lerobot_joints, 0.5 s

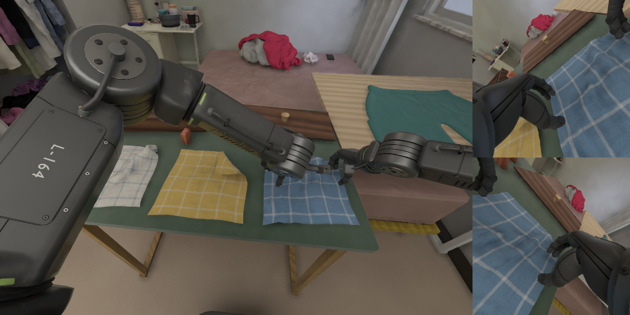R joints 111 64 -124 120 57 -50 62, 510 -250 47, 0 0 -100, 99 13 0, 42, tips 12 12 104, 20 67 106, 5 67 105, -8 34 56, -18 33 50. L joints 112 -1 -121 100 70 -67 114, 490 -75 47, 0 0 -100, -99 -10 0, 43, tips 13 -11 104, 20 -67 105, 5 -67 106, -8 -34 56, -18 -33 50. Torso joints 570. Base. Camera 134 6 481, 69 7 -72, 9 -100 0
{"right_j1.pos": 111.2, "right_j2.pos": 64.4, "right_j3.pos": -124.0, "right_j4.pos": 119.6, "right_j5.pos": 56.8, "right_j6.pos": -50.0, "right_j7.pos": 62.1, "right_grip.pos": 53, "right_thumb_x.pos": 12.4, "right_thumb_y.pos": 12.0, "right_thumb_z.pos": 104.2, "right_index_x.pos": 20.2, "right_index_y.pos": 66.8, "right_index_z.pos": 105.6, "right_middle_x.pos": 4.9, "right_middle_y.pos": 67.3, "right_middle_z.pos": 105.1, "right_ring_x.pos": -8.4, "right_ring_y.pos": 33.6, "right_ring_z.pos": 55.9, "right_little_x.pos": -18.0, "right_little_y.pos": 32.9, "right_little_z.pos": 50.1, "left_j1.pos": 112.3, "left_j2.pos": -1.1, "left_j3.pos": -120.5, "left_j4.pos": 100.1, "left_j5.pos": 69.7, "left_j6.pos": -67.4, "left_j7.pos": 114.4, "left_grip.pos": 53, "left_thumb_x.pos": 12.9, "left_thumb_y.pos": -11.4, "left_thumb_z.pos": 104.4, "left_index_x.pos": 19.8, "left_index_y.pos": -66.9, "left_index_z.pos": 105.1, "left_middle_x.pos": 5.3, "left_middle_y.pos": -66.9, "left_middle_z.pos": 105.6, "left_ring_x.pos": -8.1, "left_ring_y.pos": -33.6, "left_ring_z.pos": 55.7, "left_little_x.pos": -17.8, "left_little_y.pos": -32.8, "left_little_z.pos": 50.3, "t1.pos": 569.5, "forward.pos": 0.0, "left.pos": 0.0, "turn_left.pos": 0.0}

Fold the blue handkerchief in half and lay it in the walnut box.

{"right_j1.pos": 103.9, "right_j2.pos": 63.8, "right_j3.pos": -123.0, "right_j4.pos": 117.7, "right_j5.pos": 49.5, "right_j6.pos": -47.5, "right_j7.pos": 66.3, "right_grip.pos": 53, "right_thumb_x.pos": 12.5, "right_thumb_y.pos": 11.8, "right_thumb_z.pos": 104.2, "right_index_x.pos": 20.1, "right_index_y.pos": 66.4, "right_index_z.pos": 105.3, "right_middle_x.pos": 4.9, "right_middle_y.pos": 67.4, "right_middle_z.pos": 105.0, "right_ring_x.pos": -8.5, "right_ring_y.pos": 34.4, "right_ring_z.pos": 55.8, "right_little_x.pos": -17.6, "right_little_y.pos": 33.5, "right_little_z.pos": 50.2, "left_j1.pos": 105.3, "left_j2.pos": -1.4, "left_j3.pos": -120.8, "left_j4.pos": 97.9, "left_j5.pos": 63.3, "left_j6.pos": -68.8, "left_j7.pos": 115.9, "left_grip.pos": 53, "left_thumb_x.pos": 13.0, "left_thumb_y.pos": -11.4, "left_thumb_z.pos": 104.4, "left_index_x.pos": 19.7, "left_index_y.pos": -66.8, "left_index_z.pos": 105.6, "left_middle_x.pos": 5.2, "left_middle_y.pos": -67.1, "left_middle_z.pos": 105.4, "left_ring_x.pos": -8.1, "left_ring_y.pos": -34.4, "left_ring_z.pos": 55.7, "left_little_x.pos": -17.5, "left_little_y.pos": -33.1, "left_little_z.pos": 50.5, "t1.pos": 569.8, "forward.pos": 0.2, "left.pos": 0.1, "turn_left.pos": 0.0}
